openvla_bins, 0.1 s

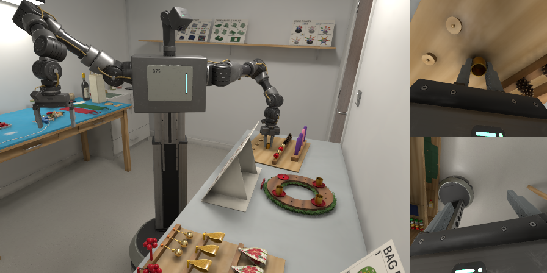R -583 -48 1021, -3 94 35, -99 3 -16, 110. L 401 53 1652, -3 94 35, 100 0 8, 28. Base. Camera 645, 3 -94 -35

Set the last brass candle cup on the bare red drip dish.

128 128 128 128 128 128 255 128 117 121 128 125 127 1 128 128 128
